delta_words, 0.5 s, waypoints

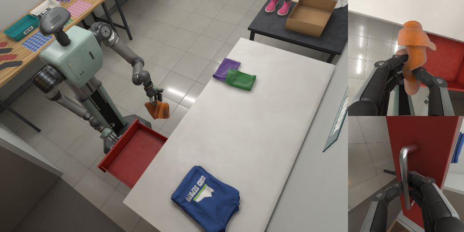R -675 1562 772, 66 55 -52, 45 -84 -30, 0, tips 0 -5 143, 23 -3 144, 0 6 148, -23 0 145. L -297 1273 926, 17 97 -18, -44 -9 -90, 11, tips 0 19 144, 23 -2 145, 0 -10 146, -23 -2 146. Base. Camera 2266, -12 84 53, 99 14 0

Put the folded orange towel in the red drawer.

R left 17 away 9 tipaway 0t500518489i500495497m500484493r500490495 L right 0 tipaway 0 close 11t500479491i500511495m500510496r500511494 B500500500
